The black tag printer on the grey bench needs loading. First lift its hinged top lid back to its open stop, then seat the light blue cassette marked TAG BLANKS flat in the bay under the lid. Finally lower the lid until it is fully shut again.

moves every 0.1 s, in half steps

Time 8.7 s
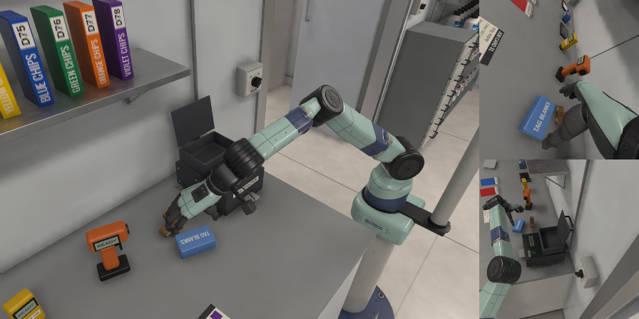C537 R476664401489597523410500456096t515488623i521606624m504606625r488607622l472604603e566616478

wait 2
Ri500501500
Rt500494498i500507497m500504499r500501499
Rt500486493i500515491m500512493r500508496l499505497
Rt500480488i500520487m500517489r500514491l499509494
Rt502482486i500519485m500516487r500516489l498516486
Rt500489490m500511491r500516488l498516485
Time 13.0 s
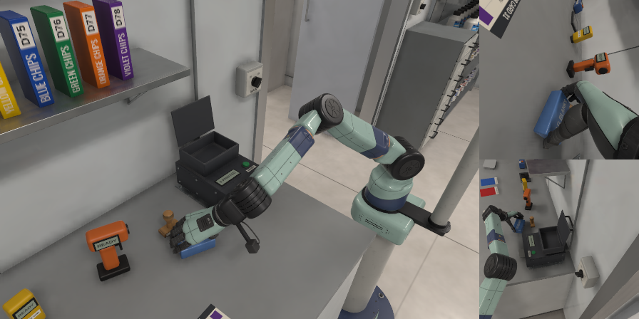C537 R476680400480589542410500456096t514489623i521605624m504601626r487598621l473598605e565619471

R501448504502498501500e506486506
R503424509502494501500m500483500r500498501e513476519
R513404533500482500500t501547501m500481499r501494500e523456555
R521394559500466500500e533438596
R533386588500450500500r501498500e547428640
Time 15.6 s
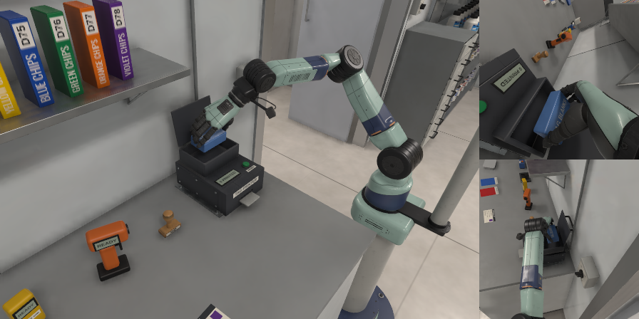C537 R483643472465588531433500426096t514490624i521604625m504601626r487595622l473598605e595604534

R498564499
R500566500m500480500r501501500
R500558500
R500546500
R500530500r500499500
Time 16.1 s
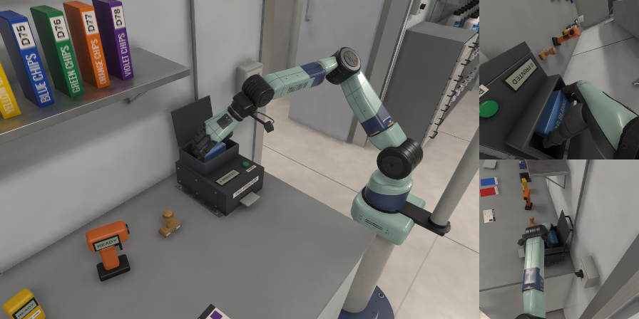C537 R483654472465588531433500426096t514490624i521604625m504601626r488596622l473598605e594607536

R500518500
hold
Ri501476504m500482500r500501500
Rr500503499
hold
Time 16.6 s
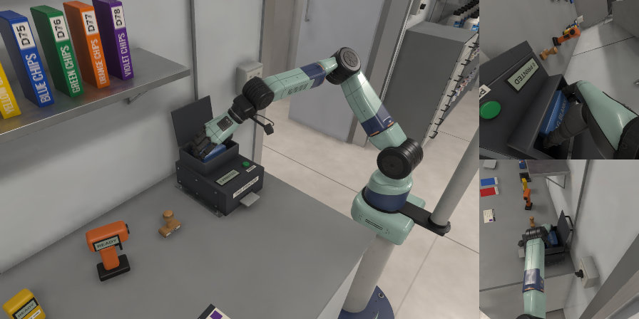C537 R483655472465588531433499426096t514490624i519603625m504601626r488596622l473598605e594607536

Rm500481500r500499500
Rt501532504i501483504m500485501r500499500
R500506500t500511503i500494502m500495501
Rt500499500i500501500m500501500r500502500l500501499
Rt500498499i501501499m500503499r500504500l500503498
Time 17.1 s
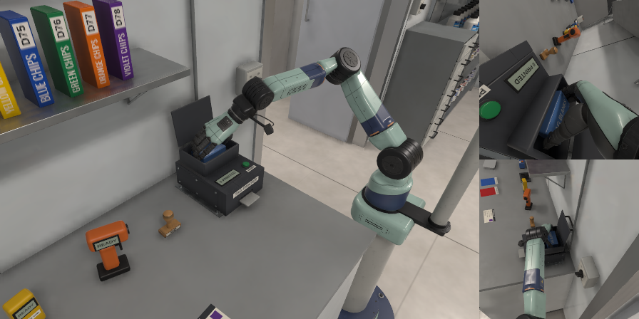C537 R483655472465589531433499426096t513488623i518605624m504602627r488596622l473598605e594607536

Rt501497499i501503499m500505498r500506500l500506497
Rt502498499i503503499m500507497r500510499
R502502501m501508497r500509499
R500492500i504501499m501508497l500501499
R501478498t501500500m501509497l499501499
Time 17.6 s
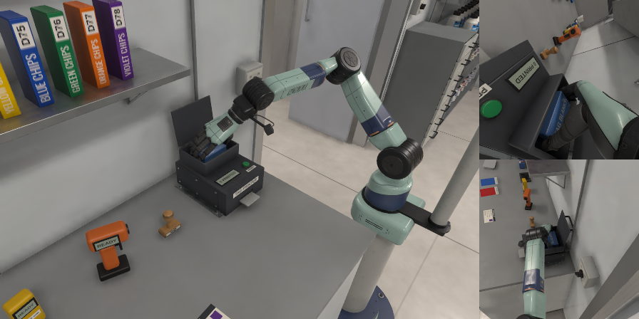C537 R483656473465588531433500426096t515485621i521608623m504606624r487608621l473604602e594607537

R499454497500500500500m501509497l499502499e501496496
R501434498497504501500t500506502i500495501m500498501r500494501l500498502e505490491
R503412497491516503500t500512503i499487501m500489503r500488501l500493504e517474484
R506394495481530507500l500491505e531456474
R503388499471548514500t500511501i499492499m500490501r500488500l500494503e548438460
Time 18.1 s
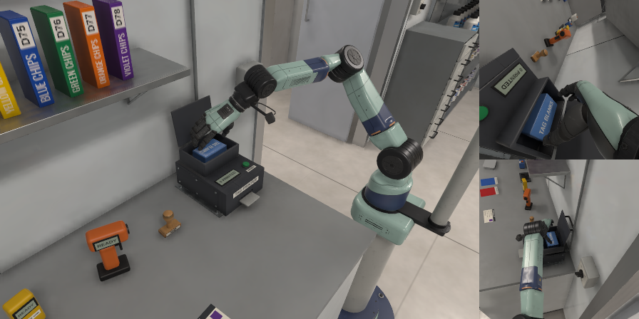C537 R484643472466589530428496430088t515494624i521593626m504603625r488598622l472599605e596603534

R497392501464562522500t500513500i500492499m500487500r500489500e560426448
R488412505463572532500t500511500i500489500m500488500r500489500l501489503e564418428
R479432508465578539500t500511500i500488500m500488500r500488500l500488502e560418410
R473448513467580544500t500512500i500488500m500488500r500488500l500487501e546428399
R470452516469582547500t500511500i500488500m500488500r500488500l499492499e525446399
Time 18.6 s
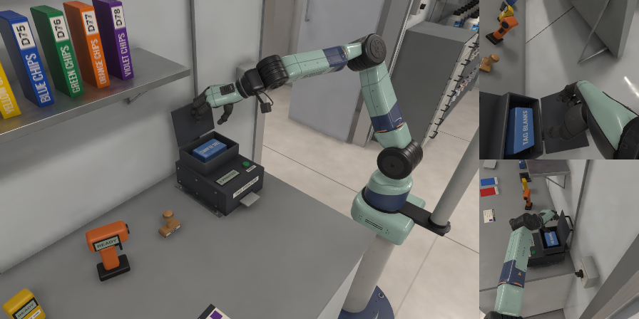C537 R481626473461588526409467474056t515511625i521579625m504585625r488581622l473582610e607589521

R468454515468582549500t500510500i500489500m500488500r500488500l499491499e499468410
R466454517469582551500t500509500i500495500m500488500r500495500l500490500e471488420
R460462521476582551500t500499500m500499500r500495500l500493500e442508430
R457470524482580551500t501516497i500490498m500496499l500496500e422526434
R459484523491570543500t500504500i500498500m500496500
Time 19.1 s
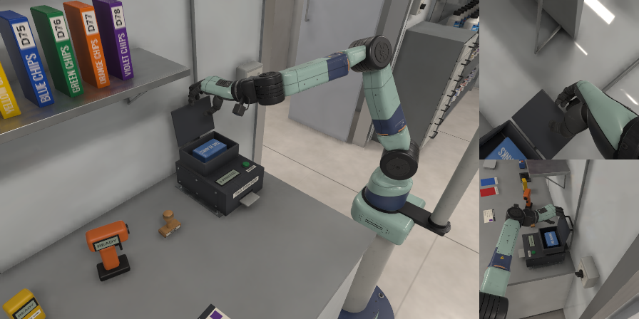C537 R473618477450579535426440531033t515522624i521568625m504573625r488569622l472571609e601586505

R466492521496556534500m500495500
R479500514499536523500i500503501m500499501
Rt500499500i500502500m500499500
hold
R498502499
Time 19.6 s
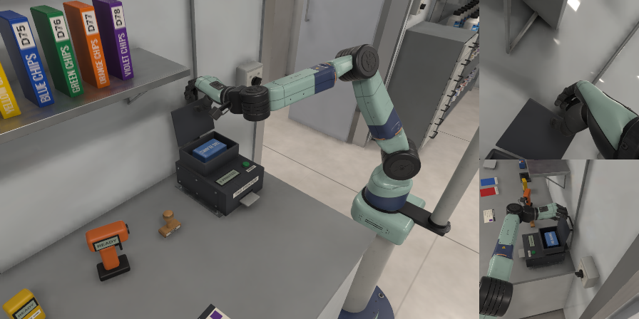C537 R469617480448572546446431548026t515526624i521567625m504568625r488568622l472570609e592590499

Rm500499500
hold
R497502501
R491504508
R483510516
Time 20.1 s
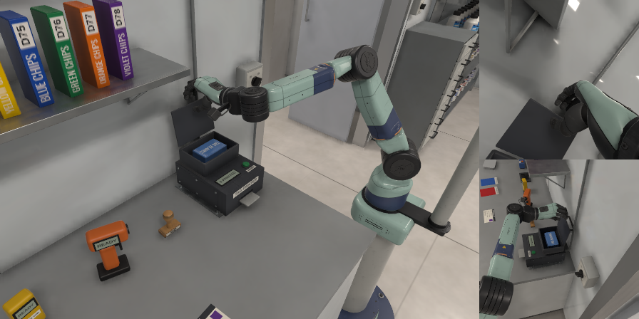C537 R468617481448572546446431548026t515527624i521568625m504567625r488568622l472570609e591591499

R477520520
R477530520
R486540512
R499546502502500501500
R514536490503500503500
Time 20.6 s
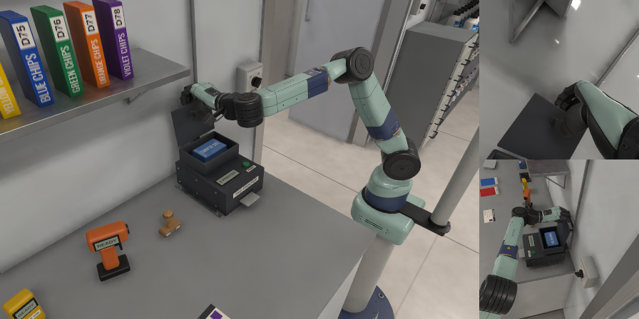C537 R466624483448572546447430548026t515527624i521568625m504567625r488568622l472570609e589593500

R525522479505500504500
R535508469506500506500e513490493
R543504461506500508500e514488490
R550508455508500509500e514488488
R555514452509500511500
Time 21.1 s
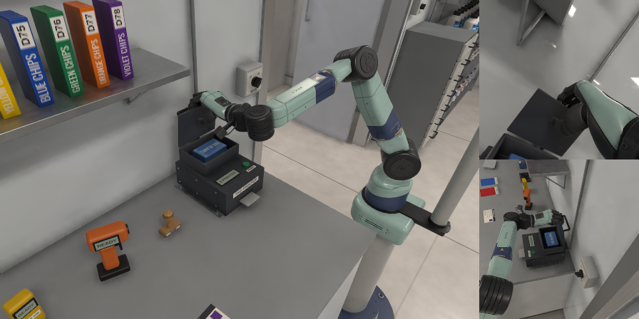C537 R473626477445567549450426545026t515527624i521568625m504567625r488568622l472570609e591591498

R555520452509500511500l500499500
R555528452509500511500
R550538455510500509500
R547546458508500509500
R541554462
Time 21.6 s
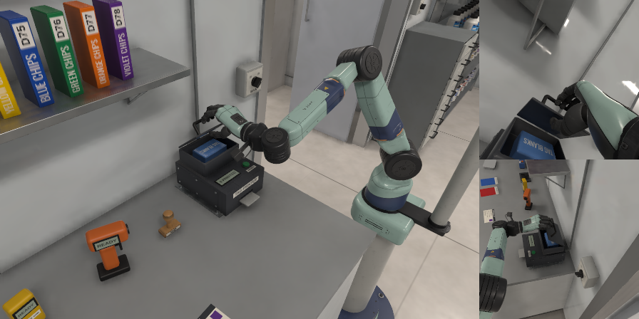C537 R483632468440560553455420540027t515526624i521568625m504567625r488568622l472570609e593589494

R537560468503500503500
R532562472
R526560477
R520552481
R517542486e478516495
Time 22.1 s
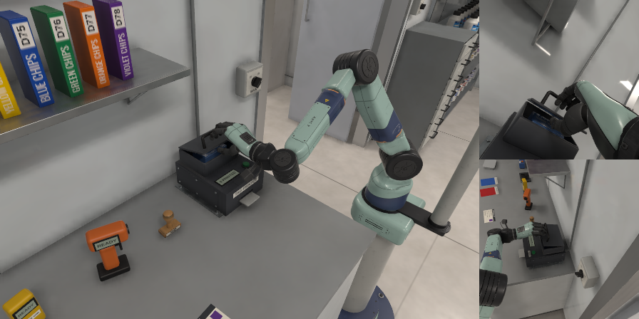C537 R489643463439558554456419539026t515526624i521568625m504567625r488568622l472570609e589591491

R511534491
R506528494
R503520497m499502501
R501514498
R500510500
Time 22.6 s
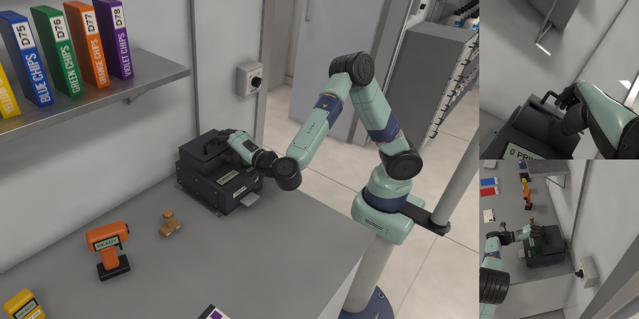C537 R490647461439558554456419539026t515526624i521568625m504566625r488568622l472570609e587593491

Rm500503501
R499506502
R499506504
R499506502m500503501
R499506502
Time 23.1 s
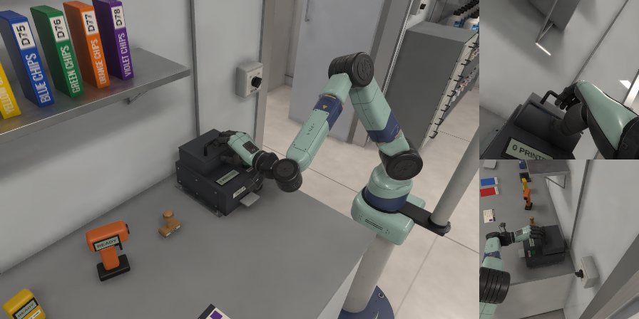C537 R491648461439558554456419539026t515526624i521568625m504567625r488568622l472570609e586593490

hold
Rm500503501
R497504503
hold
Rm500501500
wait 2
R503504499
R511502493m499500500
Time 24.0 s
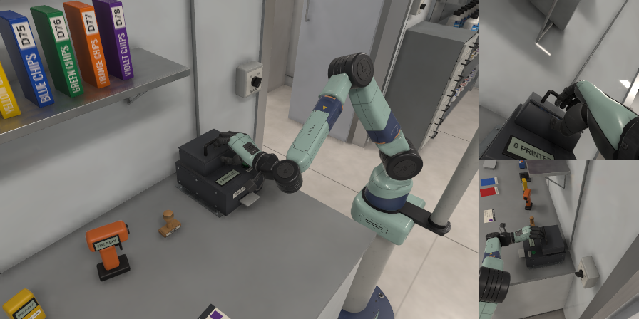C537 R491649461439558554457419539027t515526624i521568625m504569626r488568622l472570609e586594490

R523490480m500499500
R537472468t500493500i500506500m500506500r500506500l500507500
R547446458495500494500t500481500i500518500m501518500r500517500l500518500
R550420455491500489500t500470500i500529500m500527500r500527500l500524498
R550398455484500483500t500467498i500535497m500532499r500530499l499528492e564458503
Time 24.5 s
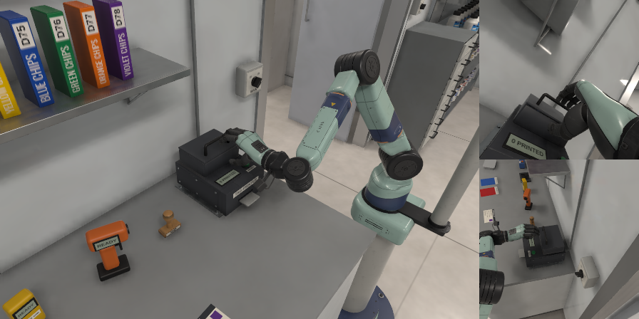C537 R498643455441561553455421540060t515510625i521585626m504585626r488584622l472587609e591590489

R549386457481500480500t500468493i500536489m500537489r500532493l499529485e567458506
R543392461481500480500t500470487i500531483m500535482r500533485l497530476e561466506
R537406468485500481500t499475484i500520486e549474503
R525436479490500486500i500512490
Rt500494493r500507494
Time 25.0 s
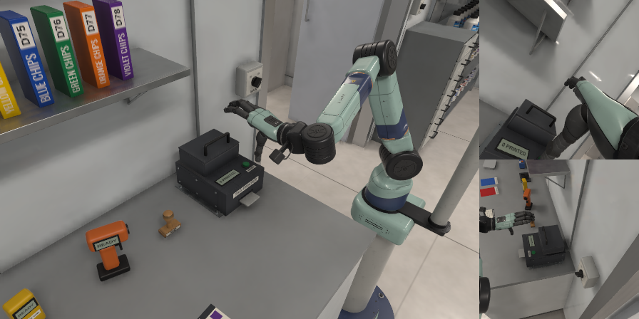C537 R506624447449573545445432549096t514465609i521628609m504629609r487627608l470622587e602583489

Rt501498497
hold
hold
hold
hold
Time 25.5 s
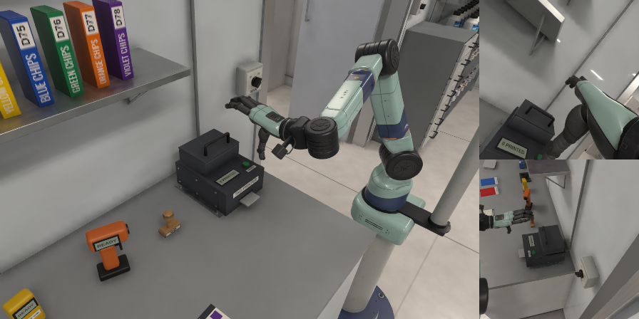C537 R507622447450574545444433549096t516464606i521630607m504630608r487631604l470623586e603583489

hold
hold
hold
hold
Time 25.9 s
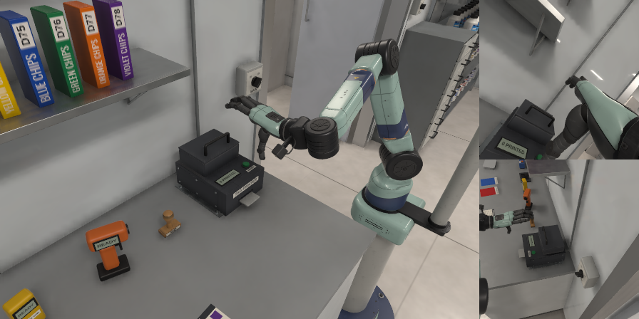C537 R507622447450574545444433549096t516464606i521630607m504630608r487631604l470623586e603583489

hold
hold
hold
hold
hold
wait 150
done
